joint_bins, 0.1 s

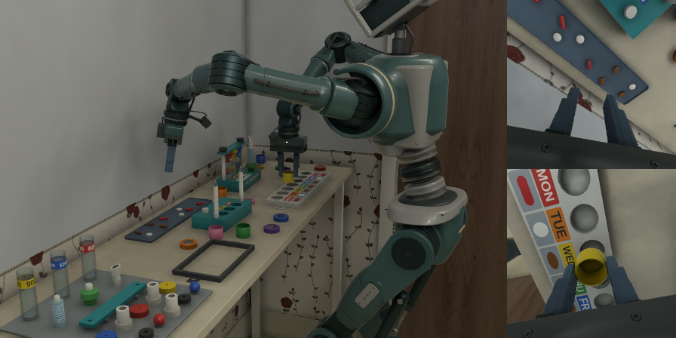R joints 111 15 -129 107 -77 53 -20, 393 -54 71, 0 0 -100, 98 20 0, 37. L joints 113 48 -124 86 -84 73 -106, 544 341 163, 13 13 -98, -64 77 1, 32. Torso joints 383. Base. Camera -495 1487 557, 53 -81 -26, -84 -55 -1

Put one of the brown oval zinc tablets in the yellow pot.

128 128 128 128 128 128 128 77 118 127 126 121 120 119 139 74 128 128 128 128
